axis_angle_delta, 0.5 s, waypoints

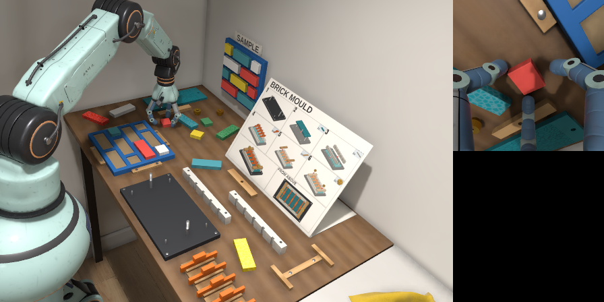R 498 364 21, 0 0 -100, -33 95 0, 58, tips 0 -37 147, 32 19 147, -32 18 147. Base. Camera -111 -809 844, 50 64 -58, 83 -56 9

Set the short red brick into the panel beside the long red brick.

position: 0.0 0.0 -0.3; rotation: 0.53 -0.85 0.00 0.1; gripper: 3.5; thumb: 0.0 1.3 0.0; index: -1.0 -0.6 0.0; middle: 1.1 -0.6 0.0
base: 0.0 0.0 0.0
